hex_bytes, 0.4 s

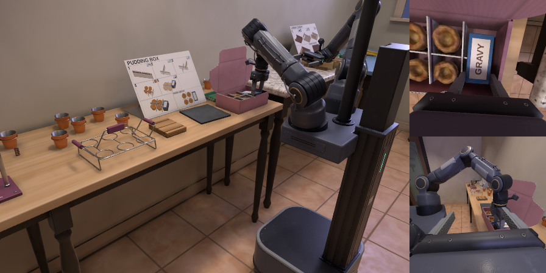R 521 352 1671, -83 7 -55, -56 -11 82, 110. L 303 526 1673, -7 99 8, 71 0 71, 57. Base. Camera 598, 1 44 90, 100 -3 0

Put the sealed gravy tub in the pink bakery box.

800800800800800800000800800800800800800595800800800
